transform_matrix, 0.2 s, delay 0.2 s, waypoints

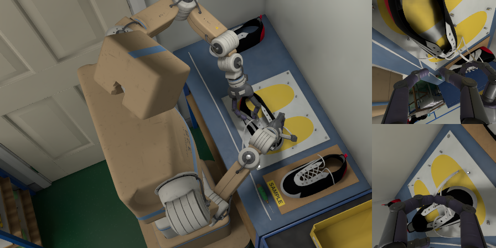R 455 -4 105, 55 38 -75, -46 -61 -64, 0, tips 0 -7 130, 0 6 131. L 360 78 114, 4 -56 -83, 82 -45 35, 21, tips 0 19 146, 0 -18 146. Base. Camera 51 -580 1660, 5 43 -90, 92 -37 -12
right matrix: 0.700 -0.461 0.545 0.455 -0.697 -0.610 0.378 -0.004 0.158 -0.645 -0.748 0.105; gripper: 0.000; thumb: 0.000 -0.007 0.130; index: 0.000 0.006 0.131
left matrix: 0.569 0.821 0.043 0.360 0.693 -0.451 -0.562 0.078 -0.443 0.349 -0.826 0.114; gripper: 0.021; thumb: 0.000 0.019 0.146; index: 0.000 -0.018 0.146
base: 0.000 0.000 0.000

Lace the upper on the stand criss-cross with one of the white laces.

right matrix: 0.852 -0.244 0.463 0.463 -0.478 -0.722 0.500 0.004 0.212 -0.647 -0.732 0.108; thumb: 0.000 -0.001 0.127; index: 0.000 -0.003 0.126
left matrix: 0.573 0.819 0.034 0.361 0.687 -0.458 -0.563 0.078 -0.446 0.346 -0.825 0.115; gripper: 0.022; thumb: 0.000 0.020 0.146; index: 0.000 -0.019 0.147
base: 0.001 0.000 0.000
